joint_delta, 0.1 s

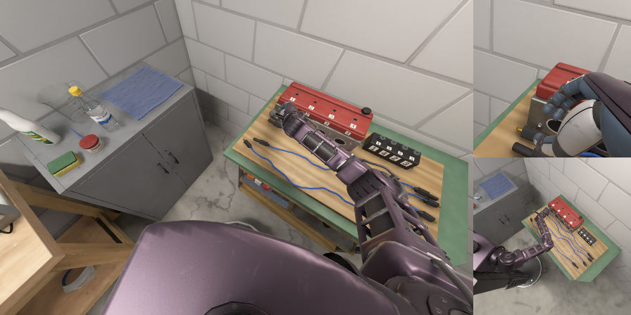R joints 52 25 -70 82 3 -49 102, 641 -30 121, 39 41 -82, 90 -34 26, 24, tips 13 22 103, 20 59 105, 5 60 105, -8 34 55, -18 33 49. Torso joints 791. Base. Head 15 61. Camera 114 15 633, 46 13 -88, 26 -96 0

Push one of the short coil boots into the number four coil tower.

R491480502434484550503506t499495501i500502501m500502501r500501500l500500501 B500500500
